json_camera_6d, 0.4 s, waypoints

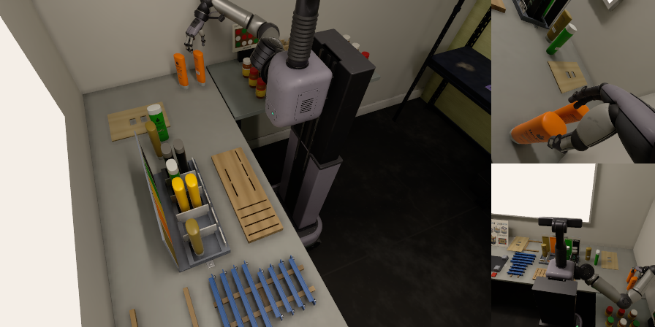R -218 -522 1348, -2 61 79, -70 56 -44, 59, tips 13 4 105, 20 75 106, 5 75 106, -8 34 55. Base. Camera 955, 1 -60 -80
{"arm": {"position": [-0.218, -0.522, 1.348], "rotation": [0.714, 0.563, -0.416, -0.700, 0.560, -0.443], "gripper": 0.059, "thumb": [0.013, 0.004, 0.105], "index": [0.020, 0.075, 0.106], "middle": [0.005, 0.075, 0.106], "ring": [-0.008, 0.034, 0.055]}, "base": [0.000, 0.000, 0.000]}

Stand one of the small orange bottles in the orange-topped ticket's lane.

{"arm": {"position": [-0.218, -0.526, 1.352], "rotation": [0.707, 0.570, -0.418, -0.707, 0.558, -0.436], "gripper": 0.059, "thumb": [0.013, 0.004, 0.105], "index": [0.020, 0.076, 0.106], "middle": [0.005, 0.075, 0.106], "ring": [-0.008, 0.034, 0.055]}, "base": [0.000, 0.000, 0.000]}
